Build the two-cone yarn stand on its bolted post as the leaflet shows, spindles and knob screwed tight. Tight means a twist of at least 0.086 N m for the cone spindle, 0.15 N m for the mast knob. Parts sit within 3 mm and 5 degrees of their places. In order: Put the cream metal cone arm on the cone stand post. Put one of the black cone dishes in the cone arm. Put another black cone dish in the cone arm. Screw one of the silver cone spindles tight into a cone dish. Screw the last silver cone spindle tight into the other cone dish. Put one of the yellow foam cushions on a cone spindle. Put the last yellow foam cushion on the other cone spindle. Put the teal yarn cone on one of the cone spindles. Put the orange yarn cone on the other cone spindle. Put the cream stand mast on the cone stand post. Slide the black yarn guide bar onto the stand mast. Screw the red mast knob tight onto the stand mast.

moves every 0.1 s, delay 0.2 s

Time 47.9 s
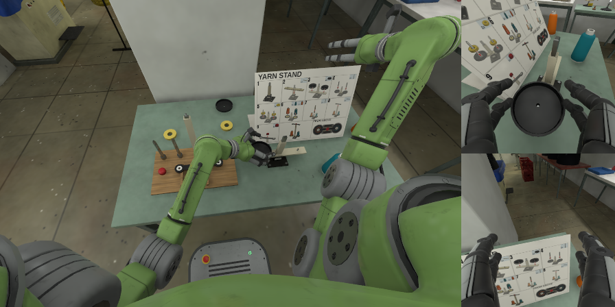C558 R599578392509553584599500490126t518426647i518574647m482574647r482426647e565593286 L531643346576553538544500410084t518550647i518451646m482450646r482550647e454628253

L499505499
L499504499
L499504499
L499503499
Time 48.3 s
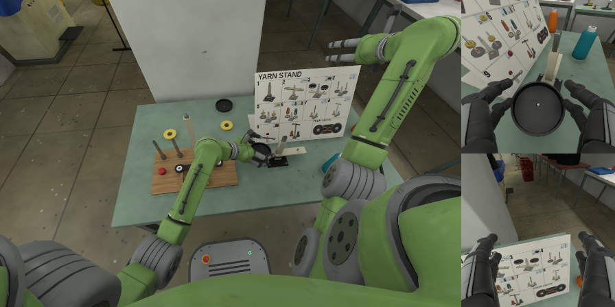C558 R599578392509553584599500490126t518426647i518574647m482574647r482426647e565593286 L531645346576553538544500410084t518550647i518451646m482450646r482550647e454628253

L499502499
hold
L500500499
hold
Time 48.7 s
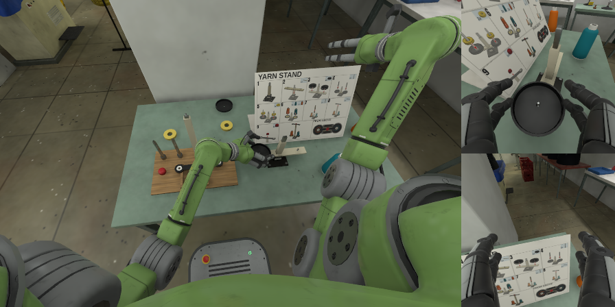C558 R599578392509553584599500490126t518426647i518574647m482574647r482426647e565593286 L531647346576553538544500410084t518550647i518451646m482450646r482550647e453629253

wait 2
Lt500505500i500494500m500535496r500465496
Lt500511500i500489500m500529500r500471499
Lt500515500i500485500m500522503r500478503
Lt500509500m500520504r500481504
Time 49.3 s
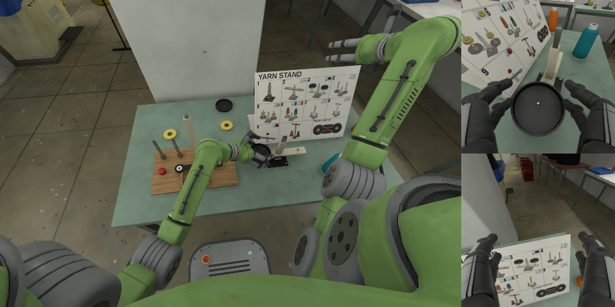C558 R599578392509553584599500490126t518426647i518574647m482574647r482426647e565593286 L531647346576553538544500410086t518551647i518449646m482450646r482550647e453629253

Lt500505500m500517503r500485503
Lm500515502r500488502
Lm500512501r500491501
Lm500509501r500494501
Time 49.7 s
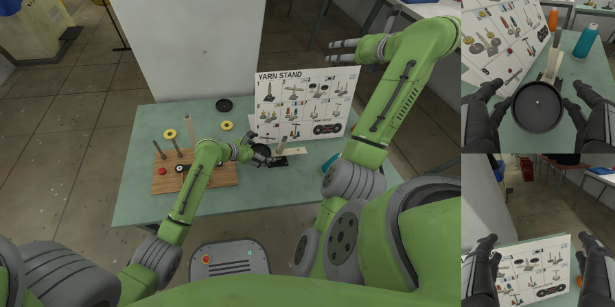C558 R599578392509553584599500490126t518426647i518574647m482574647r482426647e566593287 L531647346576553538544500410115t519565647i518435647m482448650r482550650e454629253

Lm500506501r500497501
L500500499m500503500r500499500
Lm500500499r500502499
L499500499499500500500m500497499r500505499
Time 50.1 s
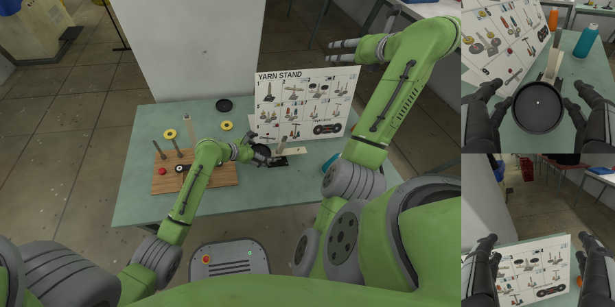C558 R599578392509553584599500490126t518426647i518574647m482574647r482426647e566593287 L531647346576553538544500410116t519566647i518435647m482448651r482551651e454629253

Lm500494499r500507498
L500499499500500500500m500491498r500510497
Lm500489497r500509497
L499499499r500507498
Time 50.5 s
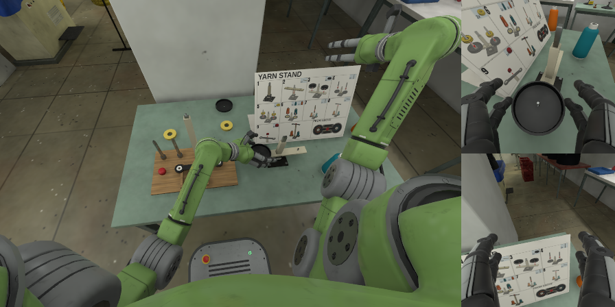C558 R599578392509553584599500490126t518426647i518574647m482574647r482426647e565593286 L531647346576554537544499410116t519566647i518435647m482446650r482556649e454629253

Lm500494498
hold
R498494499t500506500i500495500m500495500r500505500 L496495498
R497485499t500510500e503495507 L491489495
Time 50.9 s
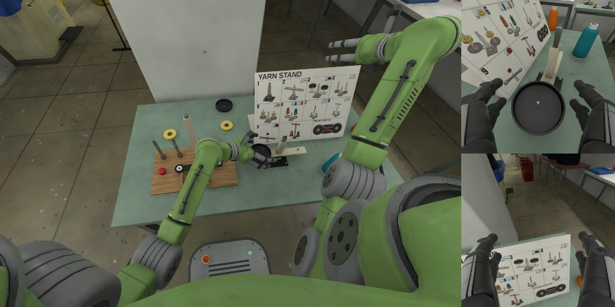C558 R599578392509553584599500490126t518426647i518574647m482574647r482426647e565593286 L531647346576554537544500410116t519566647i518435647m482435647r482565647e454629253

R492474501t500504500i500496500m500496500r500504500e504493516 L485480491
R484465504500499500500t500502500i500496500m500496500r500504500e504490525 L478471488
R475459507t500501500i500496500m500496500r500504500e501484529 L471463488500499500500e494494491
R465456510499498500500i500496500m500496500r500504500e494478529 L467456490500497500500e495494495
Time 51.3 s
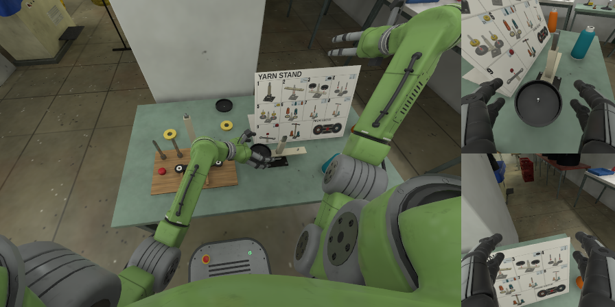C558 R597572393509553584599500490119t518434647i518569647m482569647r482431647e566591290 L527643344576553537544500410116t519566647i518435647m482434646r482566647e452628251

R456459511499497500500i500497501m500497501r500503501 L464452493500496500500
R449465511500497500500t500508501i500486502m500486502r500514502 L463451495500495500500
R445474509500497500500t500499500i500499500m500499500r500501500 L462452498500493500500
R441482507499496500500t500506501i500491501m500491501r500509501 L461452500500492500500
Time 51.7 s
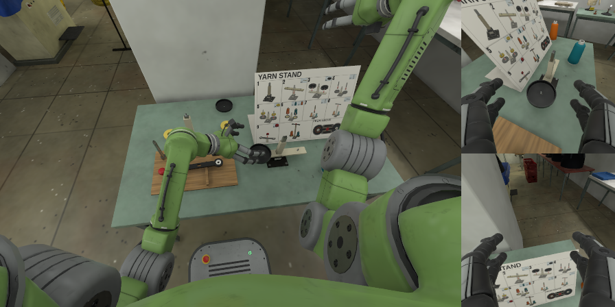C558 R583555397506554584600500493113t518435647i518564647m482564647r482436647e564583301 L513625341574553541548500412116t519566647i518435647m482434646r482566647e450625247

R440491506499496500500t500497499i500507498m500507498r500493498 L461454501499491500500e498487512
R440500505500496500500 L461455502499490501500e497491519
R440510504500496500500 L459455503500490501500
R442519503499497500500 L458457503500490500500
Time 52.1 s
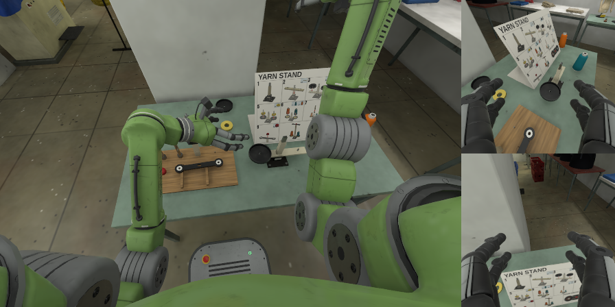C558 R559547402502555583600500498101t518440648i518557648m482557648r482443648e553575306 L497605341569553549558499419116t519566647i518435647m482434646r482566647e449619250

R445526501499497500500 L458458504500489500500
R450533500500497500500 L457460504500488500500
R454539501500497500500 L456462505500488501500
R458544502499497500500 L455464506501488501500
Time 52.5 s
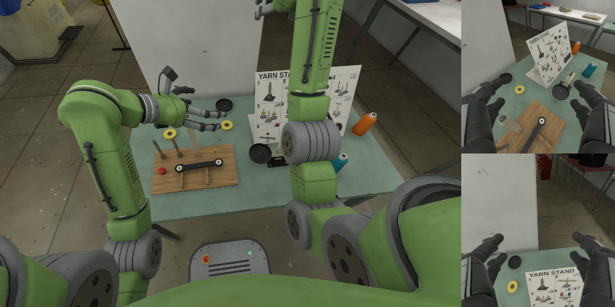C558 R534554404498556583600500502111t518436647i518563647m482563647r482437647e540580305 L479586343561553559570499428116t519566647i518435647m482434646r482566647e447610256

R462547504499497500500 L455466507501487500500
R466550504500497500500 L454468507500486500500
R470552505 L453470506500486501500
R474554506500498501500 L452473507501486501500
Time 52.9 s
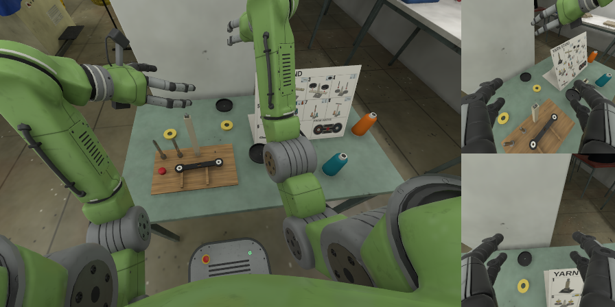C558 R515573405495557582600500506112t518436647i518564647m482564647r482436647e533591301 L459570347549553569582499442116t519566647i518435647m482434646r482566647e440603266

R477556508 L451476508501485500500
R480557510500499500500e498513496 L450479509500484500500e472490526
R483557512500499500500e499505495 L449482509500484500500e472492525
R486558514 L448485510501484501500e477490514
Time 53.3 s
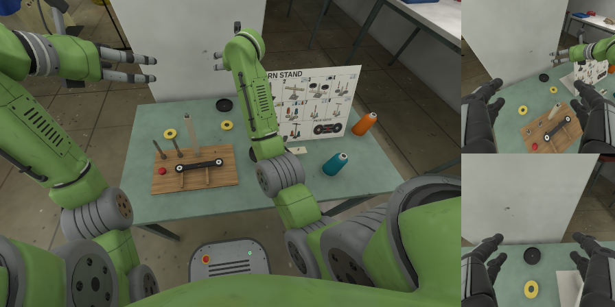C558 R503597409493557582600500509112t518436647i518564647m482564647r482436647e530603297 L438559351534553578592499460116t519566647i518435647m482434646r482566647e431595273

R489556515501499500500e499512500 L449490509501484501500e481492508
R491557516e499507502 L449495509501484501500e482496509
R494549517e499502504 L449500510501484501500e483500508
R497545516e499501506 L448506511501483500500e485505508
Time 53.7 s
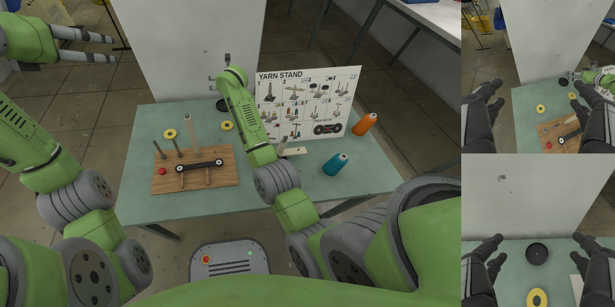C558 R496623415492558581599500510112t518436647i518564647m482564646r482436646e529608295 L415553356515553583598499482116t519566647i518435647m482434646r482566647e421591280

R498534514e499499507 L449512511501484500500e486509507
R499525511 L450517510500484501500
R500515507 L453524509500485501500
L458530509501486501500
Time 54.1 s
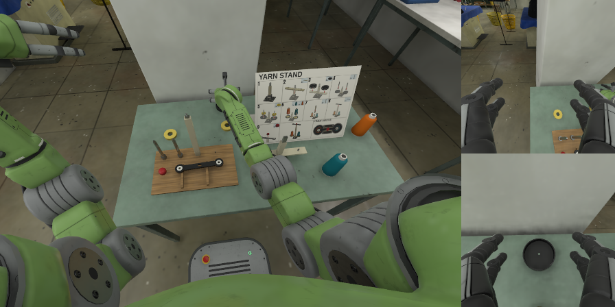C558 R494643423492557581599499511112t518436647i518564647m482564646r482436647e527608300 L388556361494553584600499508116t519566647i518435647m482434646r482566647e412592284

R502500499 L465535508501488501500
L474536506501491501500
L483534503501494501500
L491528502500496501500
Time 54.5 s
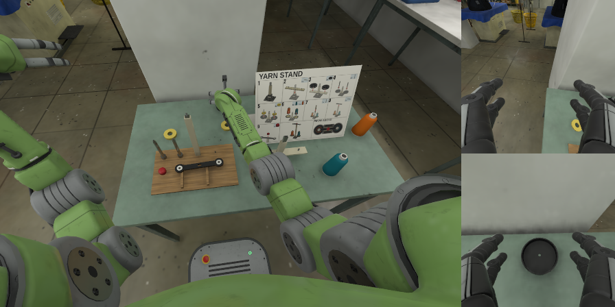C558 R494646424492557582599500511112t518436647i518564647m482564646r482436646e527608301 L370569366478553582596499526116t519566647i518434647m482434646r482566647e411602283

L497519501500498501500
L501508500
hold
hold
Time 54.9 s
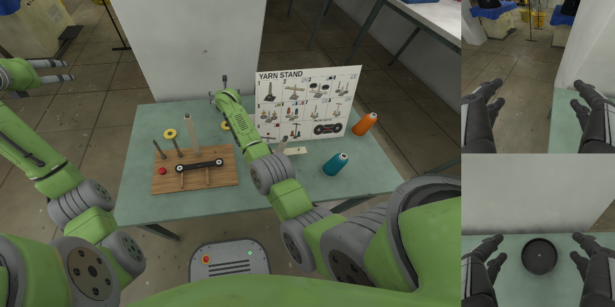C558 R494646424492557582599500511112t518436647i518564647m482564646r482436646e527608301 L366579367474553581595500531116t519566647i518434647m482434646r482566647e413608281

L501499499
hold
hold
R502499500 L503499499
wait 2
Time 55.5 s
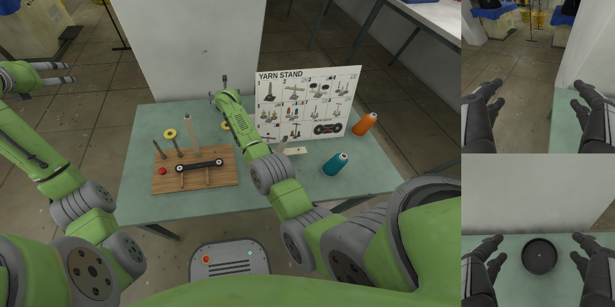C558 R494646424492557582599500511112t518436647i518564647m482564646r482436646e527608301 L366580367474553581595500531116t519566647i518434647m482434646r482566647e413608281

hold
R501505501
R501512504
R501518507500499501500
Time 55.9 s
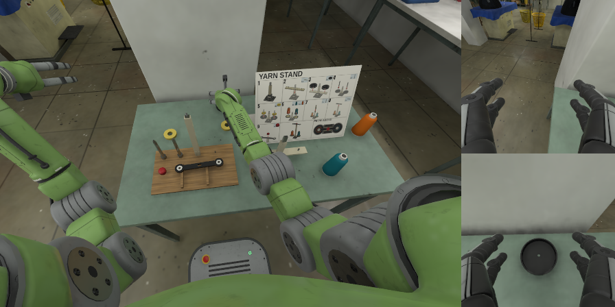C558 R494646424492557582599500511112t518436647i518564647m482564646r482436646e527608301 L366580367474553581595500531116t519566647i518435647m482434646r482566647e413608281

R501521508
R501520507
R500517506
R500512504
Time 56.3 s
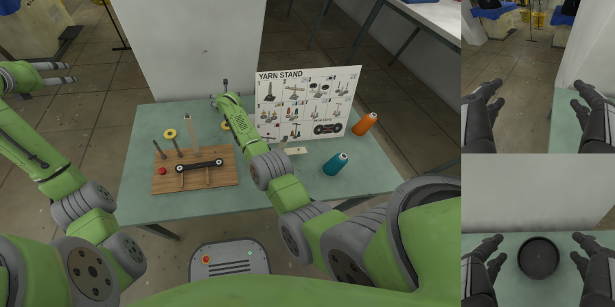C558 R494655428491557581599500511112t518436647i518564647m482564646r482436646e526608305 L366580367474553581595500531116t519566647i518434647m482434646r482566647e413608281

R500507503
R501504501
hold
hold
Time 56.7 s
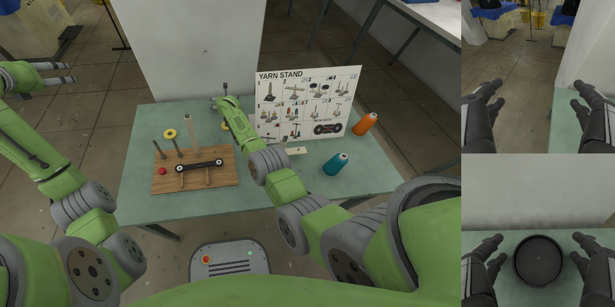C558 R494659430491557581599500511112t518436647i518564647m482564646r482436646e526608308 L366580367474553581595500531116t519566647i518434647m482434646r482566647e413608281

hold
R501498498t500505500i500497500m500497500r500503500
R500498498t500510500i500491500m500491500r500509500
R500498498t500513500i500488500m500488500r500512500
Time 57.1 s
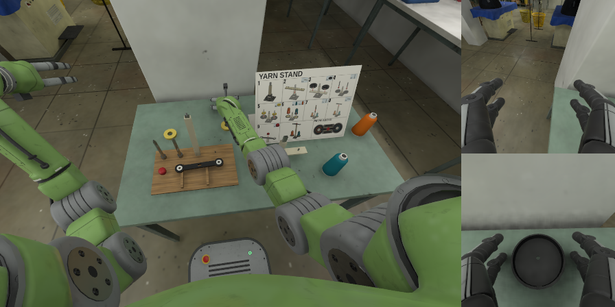C558 R494660430491557581599500511111t518436647i518563647m482564646r482437647e526608308 L366580367474553581595500531116t519566647i518434647m482434646r482566647e413608281

Ri500488500m500488500r500512500
R501499499i500495500m500495500r500505500
Rt500503500i500495500m500499500r500501500
Ri500499500m500499500r500501500
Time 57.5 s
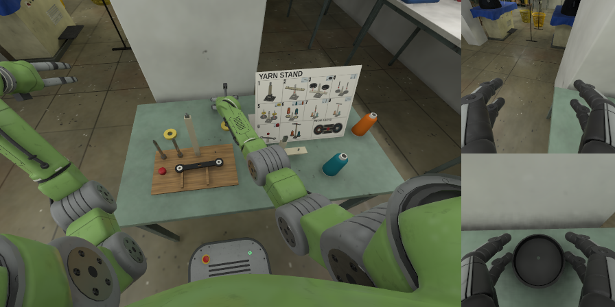C558 R493660430490557581599500511085t518449647i518551646m482552646r482448646e526608308 L366580367474553581595500531116t519566647i518434647m482434646r482566647e413608281

Rt500499500i500490500m500489500r500511500
Rt500508500i500478498m500475499r500525499
Rt500518499i500466494m500462495r500538495
Rt500518499i500472494m500461494r500539494
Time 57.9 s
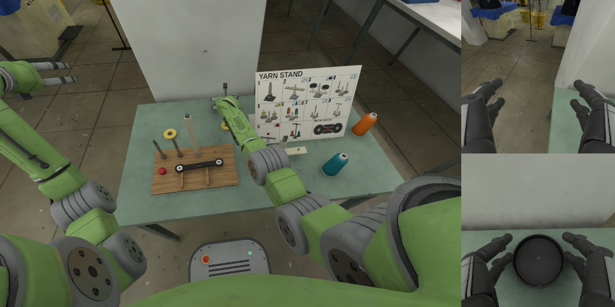C558 R493660430490557581599500511077t518451647i518544646m482551646r482448646e526608308 L366580367474553581595500531116t519566647i518435647m482434646r482566647e413608281

R501498499t500506500i500490498m500468496r500533496
R501491499t500487500i500528504m500495500r500506500
R501481498i500531505m500494500r500507500
R499470491t500490500m500493500r500508500
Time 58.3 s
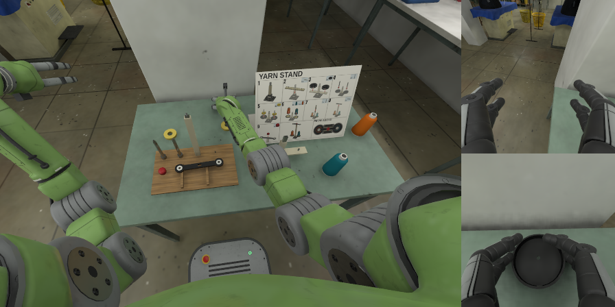C558 R493658430490557581599500511043t518464646i518523644m482551646r482449646e526608307 L366580367474553581595500531116t519566647i518434647m482434646r482566647e413608281

R495463482m500491500r500510500
R491458472m500490500r500511500
R488456464m500489500r500512500
R486456459m500488500r500513500
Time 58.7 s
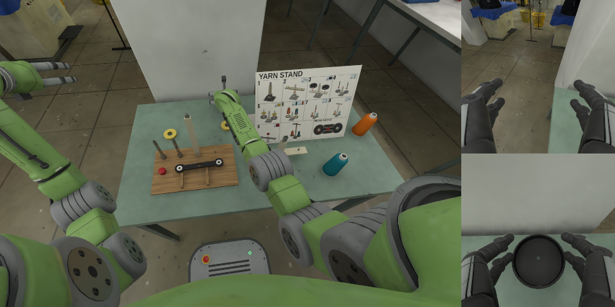C558 R492646425490557581599500512076t518454646i518545646m482552646r482449646e526607303 L366580367474553581595500531116t519566647i518434647m482434646r482566647e413608281

R486458457499500500500m500487500r500514500
R486460457m500486500r500515500
R486462458m500485500r500516500
R487466461m500484500
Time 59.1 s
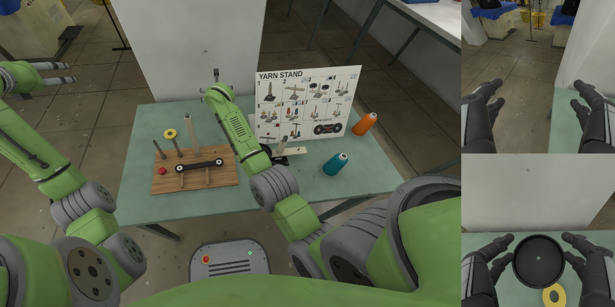C558 R485628407490557581599501512076t518454646i518546646m482551646r482449646e527607291 L366580367474553581595500531116t519566647i518434647m482434646r482566647e413608281

R489471466m500483500r500517500
R492478474m500482500r500518500e497500491 Le500499501
R494484481m500481500r500519500
R497491490m500480500r500520499
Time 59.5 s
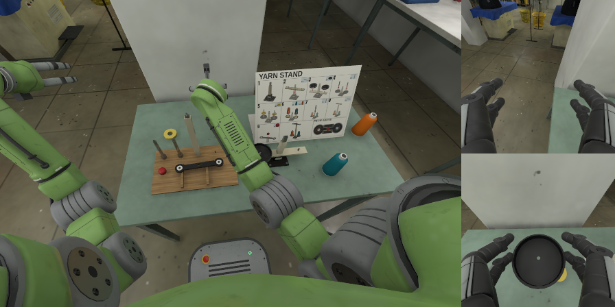C558 R479614392490557581599501512076t518454646i518546646m482551646r482449646e526605281 L366580367474553581595500531116t519566647i518434647m482434646r482566647e413608281

R500496496m500479500r500521499
Rm500478499r500522499
Rm500477499r500523499
Rr500524499
Rm500476499r500525498 B497494500
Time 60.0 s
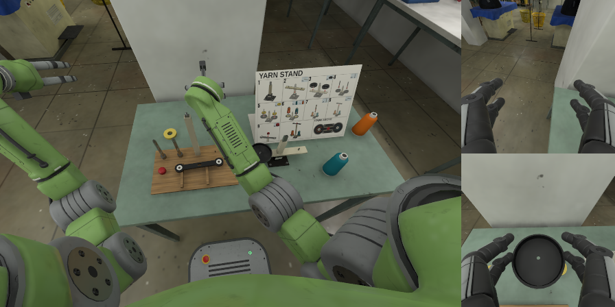C558 R478611388490558581599501512076t518454646i518546646m482551646r482449646e526604280 L367579367474553581595500531116t519566647i518434647m482434646r482566647e413608281

Rm500475498r500526498 B493484500
Rm500474498 B487473500
Rm500473498r500527498 B483463500
Rm500472498r500528497 B479454500
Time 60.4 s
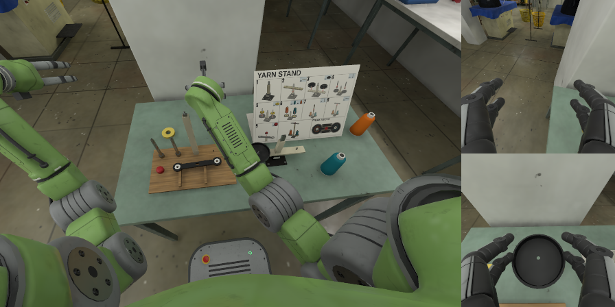C558 R479611388491558581599500512076t518454646i518546646m482551646r482449646e528604279 L368580367474553581595500531116t519566647i518434647m482434646r482566647e416608280

Rr500529497 B475448500
Rm500471497r500530497 B473444500
Rm500470497 B473442500
Rr500531496 B473442500
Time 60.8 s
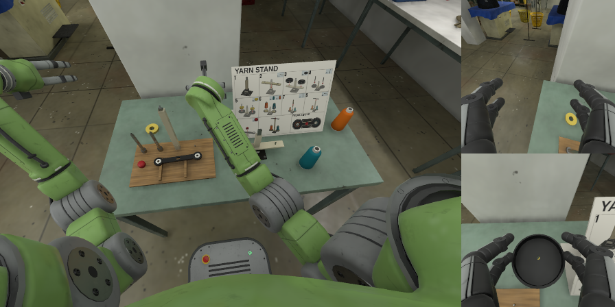C558 R478611388490558581599501512076t518454646i518546646m482550646r482449646e526604279 L367579367474553581595500531116t519566647i518434647m482434646r482566647e413608281

Rm500469496r500532496 B474445499
Rm500468496r500533496 B476450499
Rm500467496r500534495 L500499499 B480457500
B484465500
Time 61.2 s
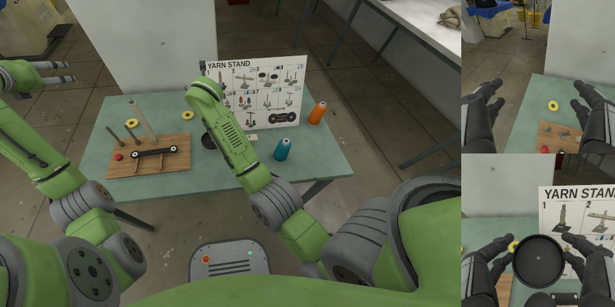C558 R478610389490558581599501512076t518454646i518546646m482550646r482449646e525604280 L366579367474553581595500531116t519566647i518434647m482434646r482566647e412608281

Rm500466495r500535495 B488475500
Rm500465495r500536495 B493486500
Rm500464495r500537494
hold
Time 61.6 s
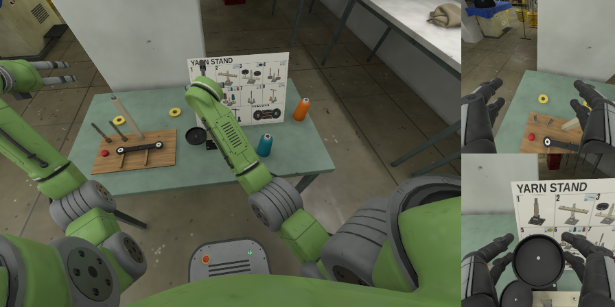C558 R477611389490558581599501512076t518454646i518546646m482550646r482450646e523604281 L366579367473553581595500531116t519566647i518435647m482434646r482566647e411608282

Rm500463494r500538494
Rm500462494r500539493
Rr500540493
Rm500461493
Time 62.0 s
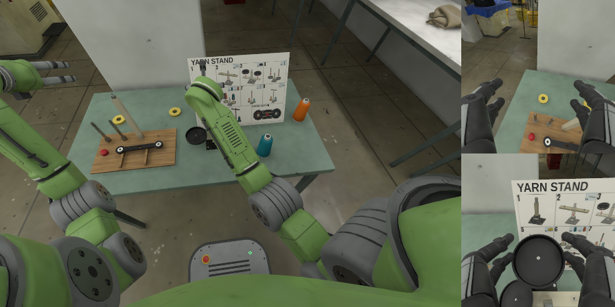C558 R478611388490558581599500512076t518454646i518546646m482550646r482450646e527604279 L367580367474553581595500531116t519566647i518434647m482434646r482566647e414608281

Rm500460493r500541493
hold
Rm500459492r500542492
hold
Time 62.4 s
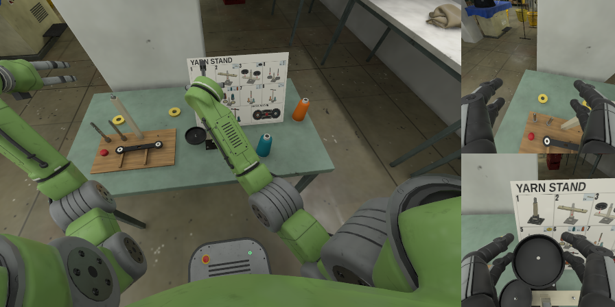C558 R478611389490558581599501512076t518454646i518546646m482550646r482450646e526604280 L366579367474553581595500531116t519566647i518434647m482434646r482566647e413608281

Rm500458492r500543492
hold
R503498498500499500500t500496500i500504500m500461494r500540494
R506494497500496500500
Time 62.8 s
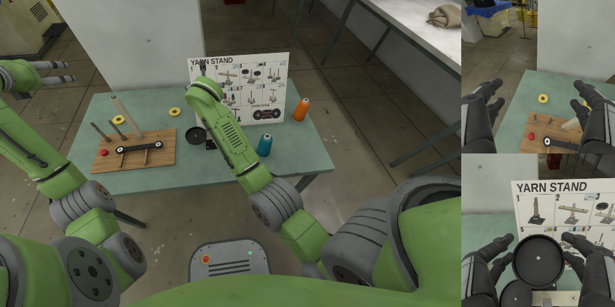C558 R478611388490558581599500512076t518454646i518546646m482550646r482450646e526604280 L367579367474553581595500531116t519566647i518434647m482434646r482566647e413608281

R510490494500491500500e510506497 Le500499501
R516487491500486500500
R523488488500480500500
R528492485500475501500
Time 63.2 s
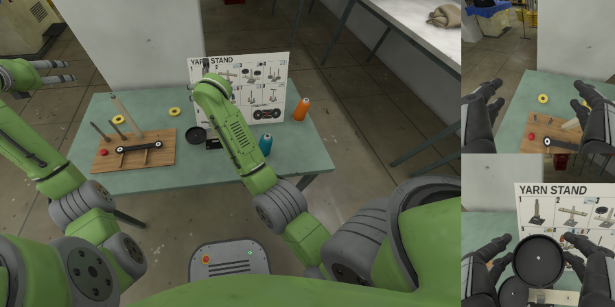C558 R481607387483558580598500521084t518450646i518549646m482550646r482450646e528605279 L367579367474553581595500531116t519566647i518434647m482434646r482566647e413607281

R531501483500472501500
R530513484501471500500
R528524485501473500500
R525536487500476501500
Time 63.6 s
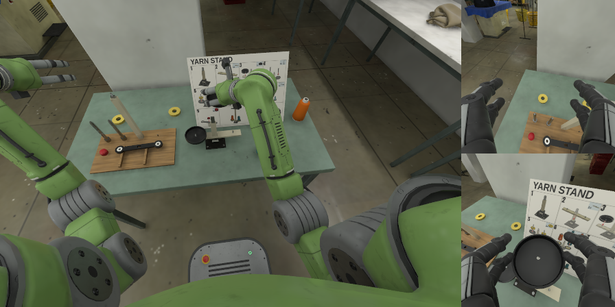C558 R491606380455557568583500555084t518450646i518550646m482550646r482450646e539607273 L366578367474553581595500531116t519566647i518434647m482434646r482566647e413607281

R520544489500480501500
R515547492500486501500
R510544495500491500500
R506538497499495500500
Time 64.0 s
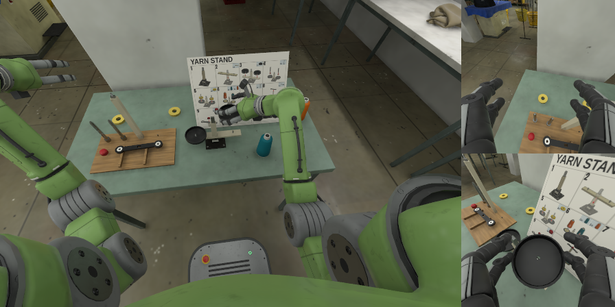C558 R500625374434556549560500580084t518450646i518550646m482550646r482450646e546613270 L366578367474553581595500531116t519566647i518434647m482434646r482566647e413607281

R503529498
R502521498500499500500
R501513498
R501505499
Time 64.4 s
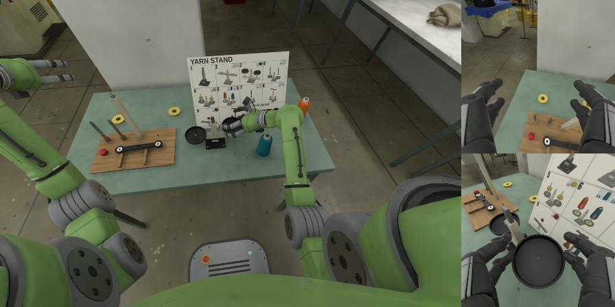C558 R502637373431556546556501583084t518450646i518550646m482550646r482450646e546617269 L366578367474553581595500531116t519566647i518434647m482434646r482566647e413607281

Rm500461495
hold
hold
R501501499
R501503499500501500500
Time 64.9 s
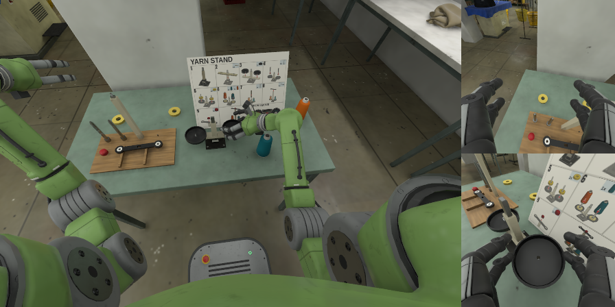C558 R502640373431556546555500583084t518450646i518550646m482550647r482450646e546618269 L366578367474553581595500531116t519566647i518434647m482434646r482566647e413607281

R501504499m500461494
R501504499
R501505499
R501505499
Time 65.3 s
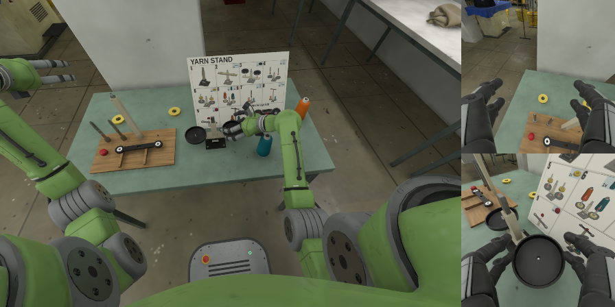C558 R502641373432557546556500583084t518450646i518550646m482550647r482450646e546618268 L366578367474553581595500531116t519566647i518434647m482434646r482566647e413607281

R500505499
R500504499
R501503500
R501502500
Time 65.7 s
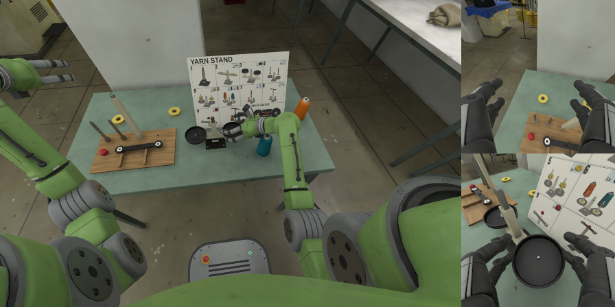C558 R502644373432557546556500583084t518450646i518550646m482550647r482450646e546619268 L366578367474553581595500531116t519566647i518434647m482434646r482566647e413607281

R501501499
R500501499
hold
hold
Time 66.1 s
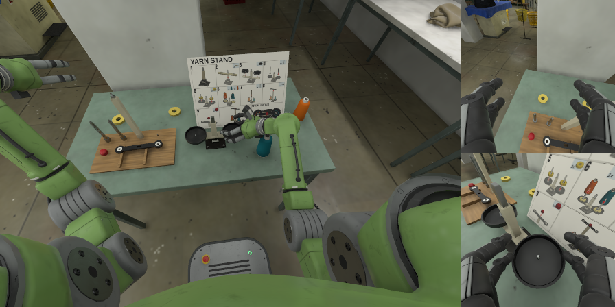C558 R502645373432556546556500583084t518450646i518550646m482550647r482450646e546619268 L366578367474553581595500531116t519566647i518434647m482434646r482566647e413607281

R501500499t500497500i500503500m500464495r500537496
Rt500492500i500509500m500470498r500531499
Rt500488500i500514500m500477501r500525502
Rt500486500i500513500m500481503r500520503
Rt500491500m500484504r500517504
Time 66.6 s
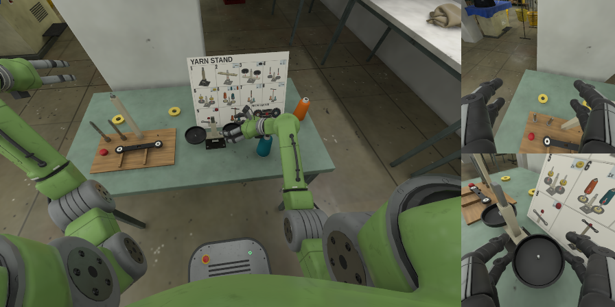C558 R502645373432557546556500583095t518444647i518556647m482550647r482449647e546619268 L366578367474553581595500531116t519566647i518435647m482434646r482566647e413607281

Rm500486503r500513503
Rm500488502r500510502
Rm500491501r500507500
Rt500501500m500494501r500504500
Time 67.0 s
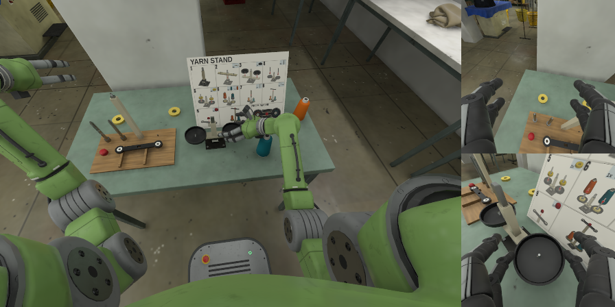C558 R502645373431557546556500583117t518433647i518566647m482552650r482450651e546619268 L366578367474553581595500531116t519566647i518434647m482434646r482566647e413607281

Rm500496500r500501499
Rm500499500r500498499
Rm500502499r500495499
Rm500505499r500493499
